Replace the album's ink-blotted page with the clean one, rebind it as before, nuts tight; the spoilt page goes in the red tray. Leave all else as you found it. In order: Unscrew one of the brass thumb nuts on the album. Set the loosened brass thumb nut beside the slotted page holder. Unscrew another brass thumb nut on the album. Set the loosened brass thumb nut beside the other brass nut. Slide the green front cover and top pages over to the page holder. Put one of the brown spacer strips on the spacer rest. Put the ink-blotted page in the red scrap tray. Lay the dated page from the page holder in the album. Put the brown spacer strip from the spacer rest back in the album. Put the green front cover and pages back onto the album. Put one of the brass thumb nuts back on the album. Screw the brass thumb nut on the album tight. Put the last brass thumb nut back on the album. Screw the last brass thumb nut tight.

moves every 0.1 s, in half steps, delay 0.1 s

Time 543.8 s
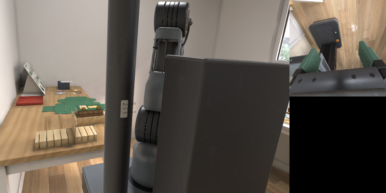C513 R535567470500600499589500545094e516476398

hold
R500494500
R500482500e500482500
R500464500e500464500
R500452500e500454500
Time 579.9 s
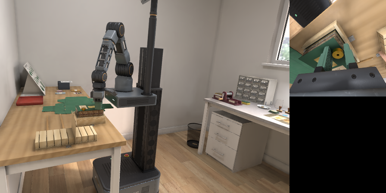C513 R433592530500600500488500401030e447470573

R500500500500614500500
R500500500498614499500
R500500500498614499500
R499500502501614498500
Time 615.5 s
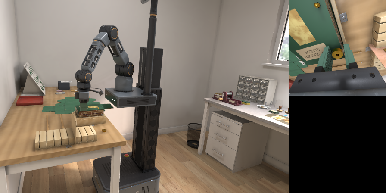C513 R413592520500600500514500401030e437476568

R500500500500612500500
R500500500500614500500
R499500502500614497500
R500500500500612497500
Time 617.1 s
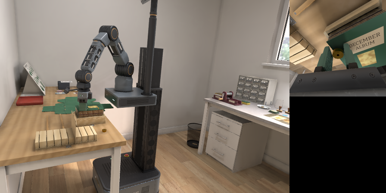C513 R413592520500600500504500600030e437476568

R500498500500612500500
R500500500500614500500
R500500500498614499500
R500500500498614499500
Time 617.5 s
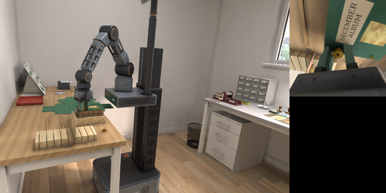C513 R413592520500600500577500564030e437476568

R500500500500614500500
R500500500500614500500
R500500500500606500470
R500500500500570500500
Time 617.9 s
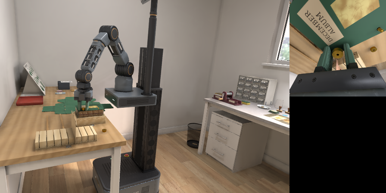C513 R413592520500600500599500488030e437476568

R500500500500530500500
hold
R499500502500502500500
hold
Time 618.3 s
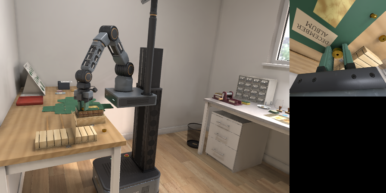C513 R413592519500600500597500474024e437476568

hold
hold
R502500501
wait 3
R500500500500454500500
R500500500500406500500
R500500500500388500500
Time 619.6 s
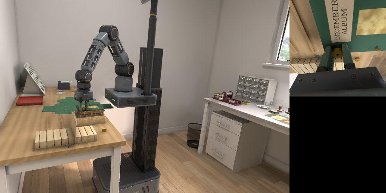C513 R413592520500600500570500572024e437476568

R500500500502386501500
R498500499500386500500
R498500499500386500500
R498500499499386502500
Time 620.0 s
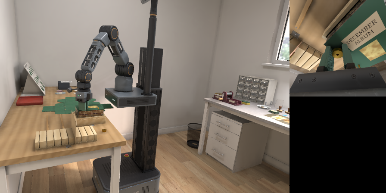C513 R413592520500600500494500600024e437476568

R500500500499384502500
R500500500500384500500
R500500500500386500500
R498500499499386502500
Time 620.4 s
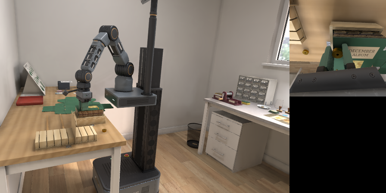C513 R413592520500600500421500562024e437476568

R500500497499386502500
R501500498500386503500
R501500498500386503500
R500500500499386502500
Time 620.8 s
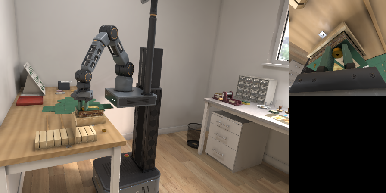C513 R413592520500600500401500483024e437476568

R500500500499386502500
R501500498500386503500
R501500498500386503500
R501500498499386502500
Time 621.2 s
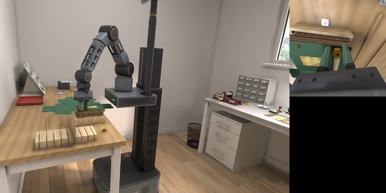C513 R413592520500600500447500415024e437476568

R501500498500386500500
R502500501500386500500
R502500501499386502500
R502500501500386500500
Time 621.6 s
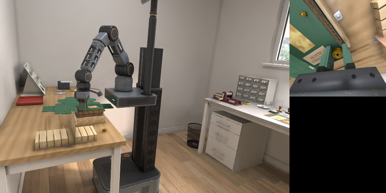C513 R413592520500600500527500404024e437476568

R502500501500394500510
R500500500500432500507
R500500500500474500500
hold
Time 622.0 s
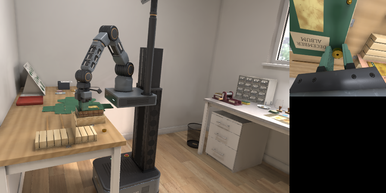C513 R413592520500600500578500437026e437476568

R500500500500508500500
R500500500500546500500
R500500500500588500500
R500500500500610500500
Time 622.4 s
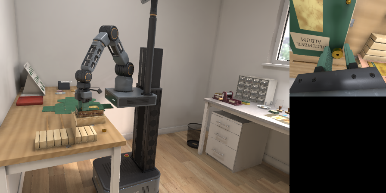C513 R413592520500600500562500422031e437476568

R500500500500614500500
R500500500498614499500
R500498500498614499500
R499498502500612500500
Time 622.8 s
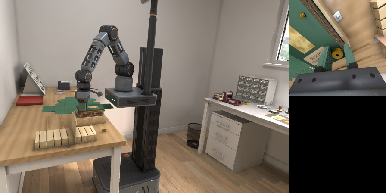C513 R413592520500600500484500401031e437476568

R500500500500614500500
R500500500500614500500
R500500500501614498500
R500500500500612500500
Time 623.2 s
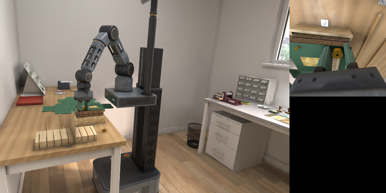C513 R413592520500600500416500446031e437476568

R500500500500614500500
R500500500498614499500
R500500500498612499500
R500500500500612500500
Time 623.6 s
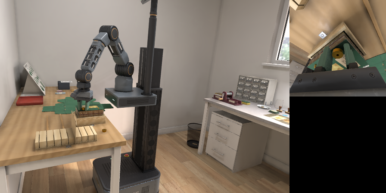C513 R413592520500600500403500526031e437476568

R500500500500614500500
R500500500498614499500
R499500502498614499500
R499500502500614500500
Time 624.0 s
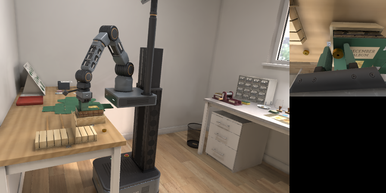C513 R413592520500600500454500589031e437476568

R500500500501614498500
R501500498498612499500
R500500500498614499500
R502498501500614500500
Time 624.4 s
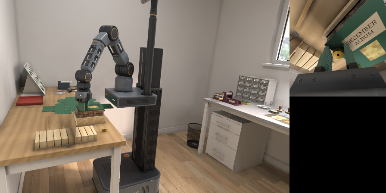C513 R413592519500600500535500594031e437476568

R500500500500614500500
R500500500500612500500
R499500502498612499500
R500500500498612499500
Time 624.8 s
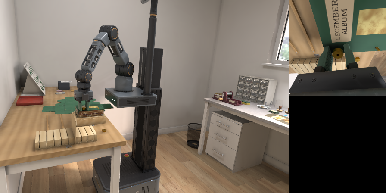C513 R413592520500600500593500538031e437476568

R500500500500606500469
R500500500500572500500
R500500500500532500500
hold
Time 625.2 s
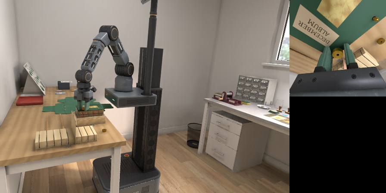C513 R413592520500600500597500476031e437476568

hold
hold
hold
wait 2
R500500500500454500500
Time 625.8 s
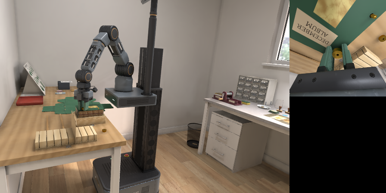C513 R413592520500600500597500475022e437476568

R500500500500408500500
R500500500500388500500
R500500500500386500500
R500500500502386501500
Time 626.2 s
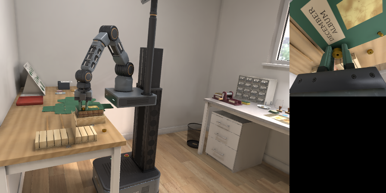C513 R413592520500600500593500537022e437476568

R500500500502386501500
R500500500500388500500
R500500500500386500500
R500500500499386502500
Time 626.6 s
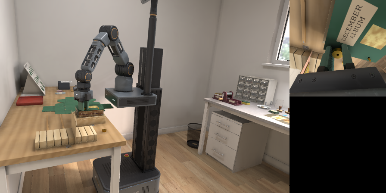C513 R413592520500600500535500594022e437476568

R498500499499386502500
R498500499500386503500
R500500500500386503500
R500500500500388500500
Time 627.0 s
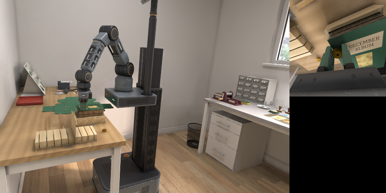C513 R413592520500600500454500589022e437476568

R500498500500394500500
R500494500500432500500
R500488500
R500492500500496500500
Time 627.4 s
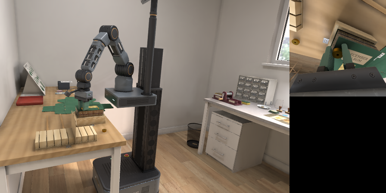C513 R413591520500600500411500546022e438475569

hold
R500500500
hold
R501496498
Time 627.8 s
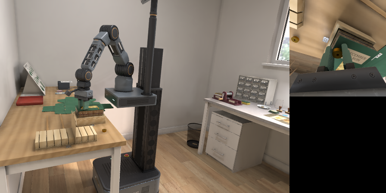C513 R413590520500600500411500546022e438475569

R512478494
R531460485500498500500
R561468470500490500500
R586492456500484500500
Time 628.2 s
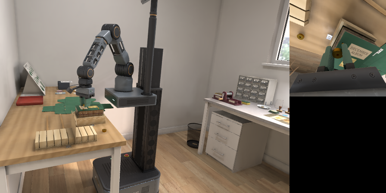C513 R420585516500600500410500543022e442473570

R591522452500484500500
R580546457501488498500
R552576473500496497500
R525598486498504499500
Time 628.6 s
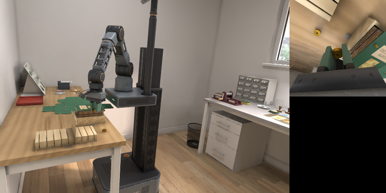C513 R436594508500600501407500536022e448479561

R508602496498508499500
R501592498500508500500
R497568500500506500500
R499546502
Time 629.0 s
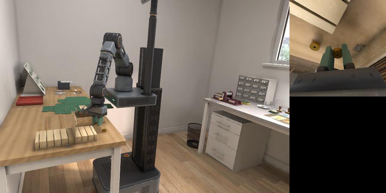C513 R437613507500600501408500540022e446490551

R499520502
R500506500
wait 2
R500500500500500500517
hold
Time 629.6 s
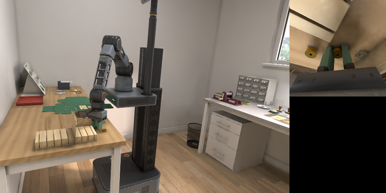C513 R437615507500600500409500541022e446492550

hold
hold
hold
hold
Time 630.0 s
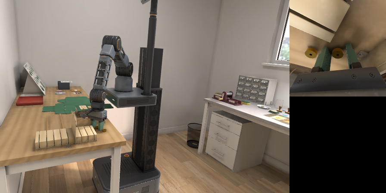C513 R437615507500600500409500541039e446492550

R499494502
R499466502
R500436500
R500408500
R499396502
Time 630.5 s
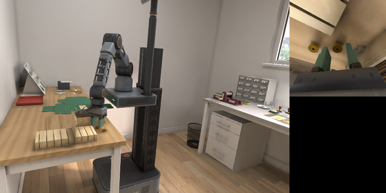C513 R437606507500600500409500541039e447484556

R496390505497502498500
R492396514495506494492
R479424529485512484500
R466456544477518474500
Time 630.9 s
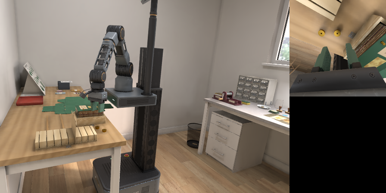C513 R436584509503600496410505543039e448472570

R456480554471520469500
R453492558469522468500
R453498558469522468500
R452498556469524468500
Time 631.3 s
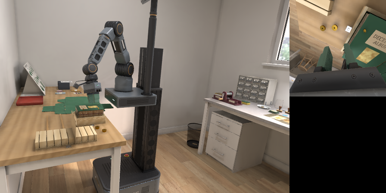C513 R426580521523594474422534553031e440467582

R452496556469524468500
R452494556468522469500
R452496556468522469500
R451496558468522469500
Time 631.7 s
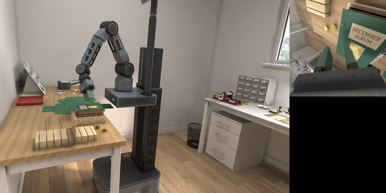C513 R416579533537577449443563553031e429468589

R449494557469522468500
R451496558469522468500
R451512554468520469500
R456532547465516470500
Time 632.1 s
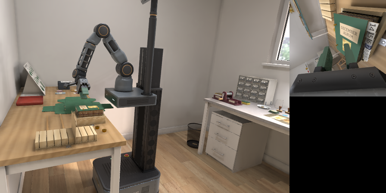C513 R406578545542553426469585543031e413475596

R461558536463510473500
R468574527463506476500
R478570516470502483500
R489554509478500489500
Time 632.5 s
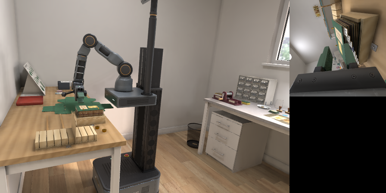C513 R398590552544522413490597520031e393499600

R496530505
hold
R500500500500500500500
hold
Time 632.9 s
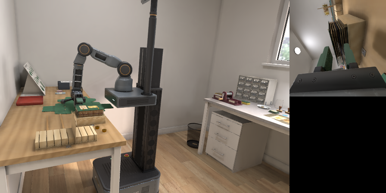C513 R397596553545515412493599513031e390505600

hold
R507498483503500500500
R515498469504500498500
R517500463
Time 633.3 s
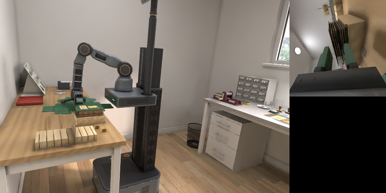C513 R398596551545515412494599514031e391504597

R515498469501500498500
R512494477
R508488481
R505480489
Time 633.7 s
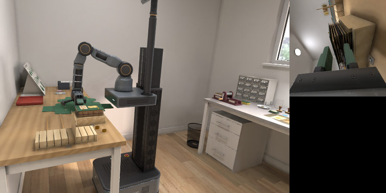C513 R401595545545516412495599515031e392503593

R504474495
R503478492
R508486486500500500493
R515494483
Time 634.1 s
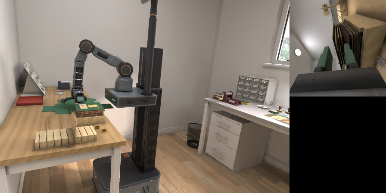C513 R402590543545516412494599515031e395499591

R523500485
R530506489
R532506493
R532506496
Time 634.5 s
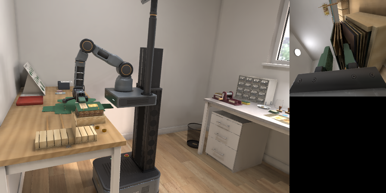C513 R407591540545516412494599515024e396498588

R532506496
R531506495
R528504496498500499492
R517502497
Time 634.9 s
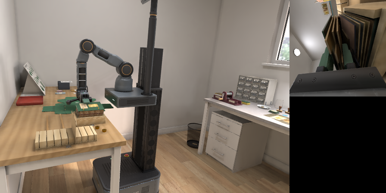C513 R414592539545516412494599515020e397499586

R510500500
hold
R508500499
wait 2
R507498500495498496500
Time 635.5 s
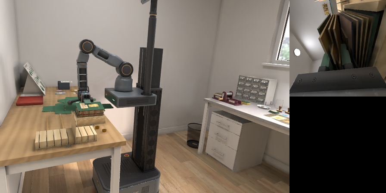C513 R414592539545515412495599514018e397499585

R507494500491498496500
R507488500491498496500
R507480500494498495500
R507472500
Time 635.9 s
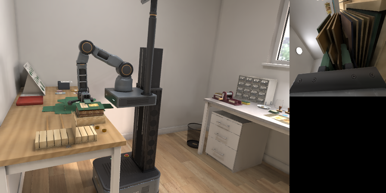C513 R414591539545511411496599510019e397500585

R507466500496498495506
R506466502496500495500
R504468501
R503478500
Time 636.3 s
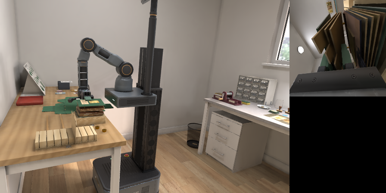C513 R415585539546510412496599509019e399495587

hold
hold
hold
hold
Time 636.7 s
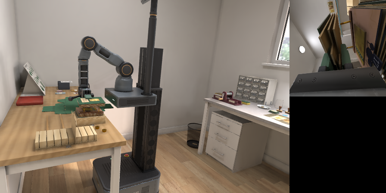C513 R415583539546509411498600509018e400494587

hold
R494500501
R493500500
R491498499
R493498500
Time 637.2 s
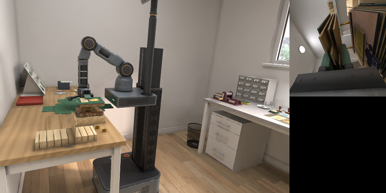C513 R414583539546509411498600509018e399494587

R494498501
R497500500
hold
hold
R485486489
